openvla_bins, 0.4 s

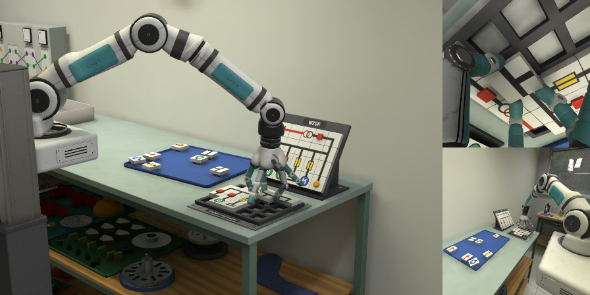R 136 135 1962, -4 95 32, -72 -25 65, 49, tips 0 -34 146, 119 -38 123, 18 26 145, -19 26 146, -113 -37 129. Base. Camera 1574, -1 -96 -27

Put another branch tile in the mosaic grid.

128 129 129 128 128 127 56 128 128 128 128 128 128 128 128 128 128 128 128 128 128 128 128 128 128
